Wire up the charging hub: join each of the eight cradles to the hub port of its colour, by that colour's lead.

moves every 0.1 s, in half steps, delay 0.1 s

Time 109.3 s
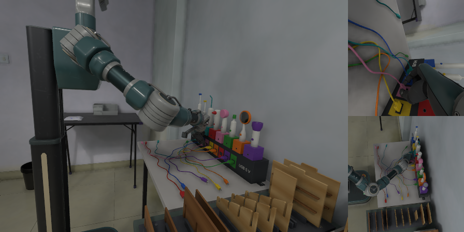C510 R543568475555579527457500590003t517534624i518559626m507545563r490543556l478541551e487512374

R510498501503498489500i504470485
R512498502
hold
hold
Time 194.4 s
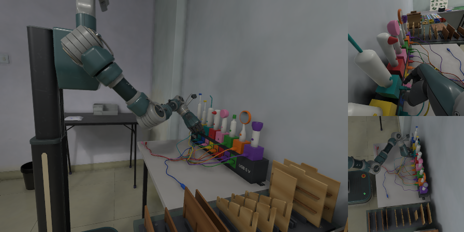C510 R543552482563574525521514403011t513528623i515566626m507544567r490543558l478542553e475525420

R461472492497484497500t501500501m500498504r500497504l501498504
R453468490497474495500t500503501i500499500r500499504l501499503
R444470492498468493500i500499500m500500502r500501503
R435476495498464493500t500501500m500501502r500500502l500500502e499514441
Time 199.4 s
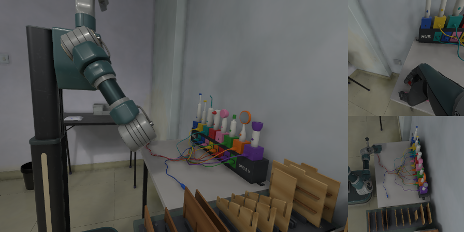C510 R457574496475576560594505534012t515527624i515566625m506543574r490540566l478539560e467533378

R487500494503502489500e490506493
hold
hold
hold
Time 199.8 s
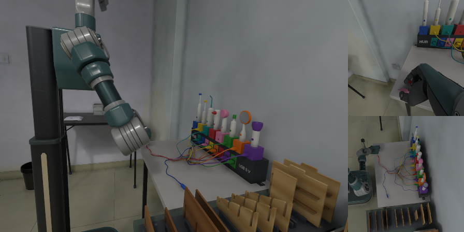C510 R456574494481576562595497532012t515527624i515566625m506543574r490540566l478539560e466534377

hold
R500502500
R500506500502500501500
R501510498
R498512499
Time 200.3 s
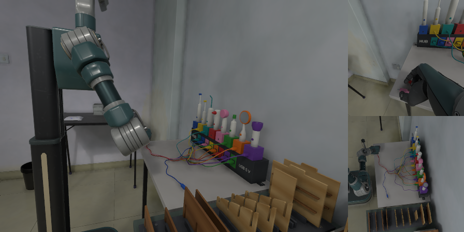C510 R456575494481576563595497532012t515527624i515566625m506543574r490540566l478539560e465534377

R498512501
R498512501
R498512501
R498510501
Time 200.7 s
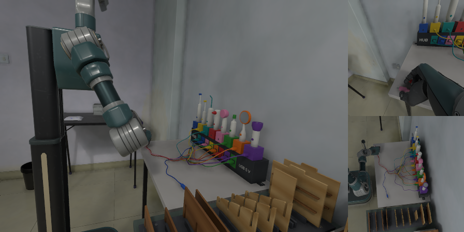C510 R457577494481576563595497532012t515527624i515566625m506543574r490540566l478539560e465535376

R498508501
R498508499
R498500501
hold
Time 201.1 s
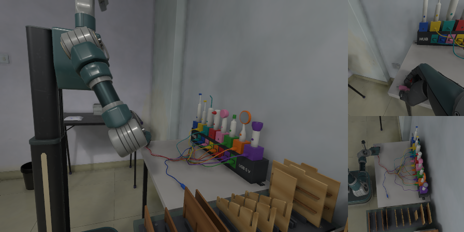C510 R456578494480576563595498532012t516528624i515566625m506543574r490540566l478539560e464535376

hold
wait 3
R498500499
R499504498500498500500t500504500i501495500
R499508496500496500500
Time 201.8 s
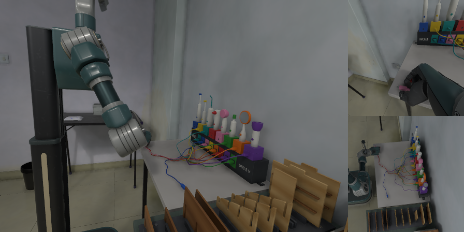C510 R456578494480576563595497533012t515528624i515566625m506543574r490540566l478539560e464535376

R501508496t499504500i500495500
Rt498504500i500495500
Rt498504500i500495500
Rt498505500i500494500
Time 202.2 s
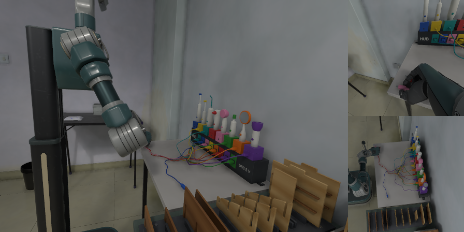C510 R457578494479575563594497534005t517531625i516560626m506544574r490540566l478539560e465535375

R496508499t497505500i500494500
Rt498506500i501493500
R496508499t498504498i501495498
R500506500t498508497i501491496m500500498r500500498l501500498
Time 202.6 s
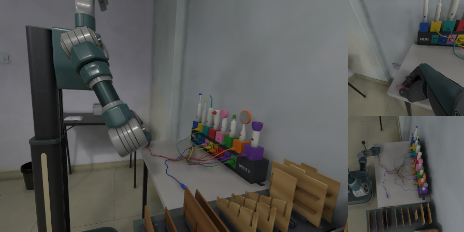C510 R457578494479575563594497534001t518534625i516557627m506544574r490540566l478539560e464535375

R509494505t498512495i502487494m500500497r500500497
R522480509500502500500t499514496m500500497r500500497l501500497
R538462513504512499500t500511496i502490496m500500497r500500497
R547448516507524498500t500507498i501494498m500500497r500500497l501500497e504500514
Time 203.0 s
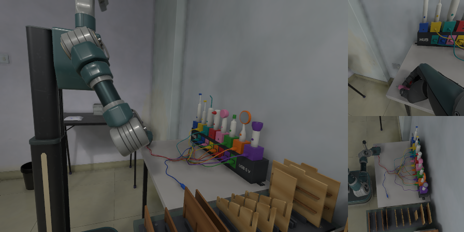C510 R461576495480575563595497532000t516534624i516556626m506544571r490540563l479539557e466534376

R553440518509532497500t500505498m500500497r500500497e500506521
R561434518510536495500i501494498m500500497r500501498l500501498e498508527
R566434516510536495500t501506498e497508530
R569434514510536495500t501506499e500506535
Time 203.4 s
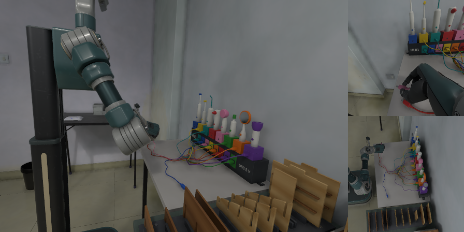C510 R474562498498571571599494509001t516534624i516556626m506544567r490541560l479540554e466535382

R570436509509538497500e504504537
R573436501507538498500t501507498e506502537
R576440490505538497500e507500531
R576448477505538497500t500506498e510496524
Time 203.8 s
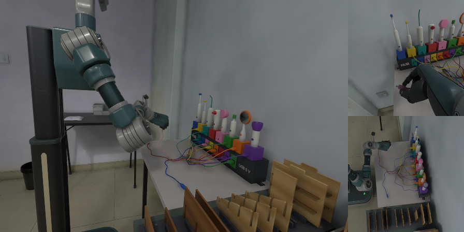C510 R491548499520566573598492481001t517534624i516556626m506544567r490541560l479540554e467536389

R570464454504540499500e507496506
R565480436501540502500e502498488
R560490426501538504500t501507499e496500478
R557496423501538504500t501506499e497498476
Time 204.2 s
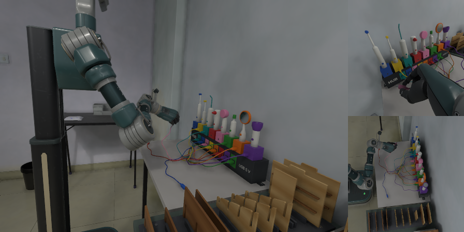C510 R507541487539565566588494453001t517534624i516556626m506544567r490541560l479540554e468535387

R557498423502538507500t501507498i501493498r500501499e500498479
R559498424502538509500e501496484
R559498428502538509500t500506498i500494498e503496489
R559498430501536511500e507494492
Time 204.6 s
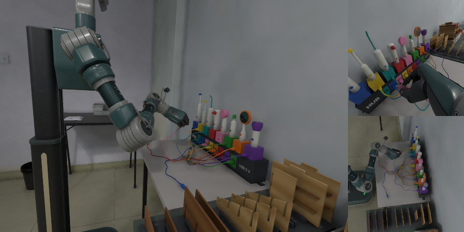C510 R519541472551566555574499433001t517534624i516557626m506544567r490542559l479540554e468534384

R560500432500536513500i501494498e509494497
R563504436502536513500e510492501
R567516445504536514500e512494510
R568528456504536514500e513494521
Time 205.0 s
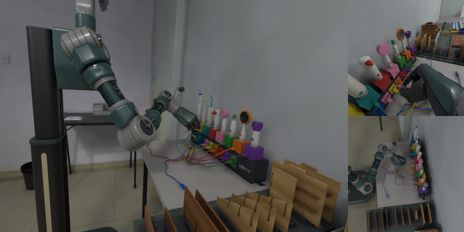C510 R535542455558571540550508414001t517534624i516556626m506544567r490542559l479540554e470533384

R560538474503532511500
R547540491503526509500t500507498i501492497
R529534500503514505500t500509498i501491497m500501499r499500499l500501499
R518522503t501510497i502490497m500501498r499501498l500501498
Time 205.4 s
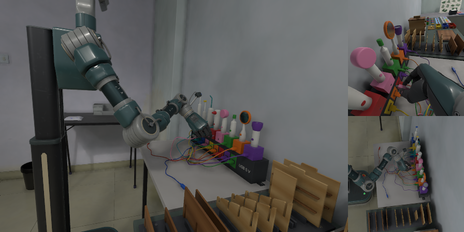C510 R547550449559575530531514406001t517534624i516556626m506544567r490542559l479540554e472532389

R506510502t501509498i502492498m500500497
R499502502t501505498i501494498m500500499
Rt500505499m500500501r500500501l500500501
Rm500500502
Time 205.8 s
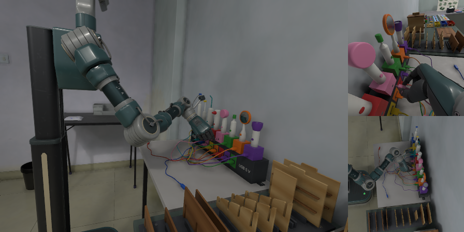C510 R549553449559575530529514405001t518534624i516556626m506545564r490543557l478541552e472533391

Rr500499502
hold
hold
hold
R504496501499490504500
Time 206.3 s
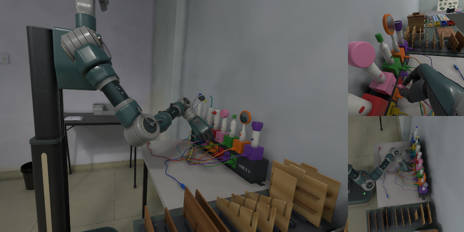C510 R549553450559575530529514406001t518534625i516556626m506544566r490541559l478541553e472533391

R510496503498482508500t500507498
R512496502496486505500
R510498503
R507498506
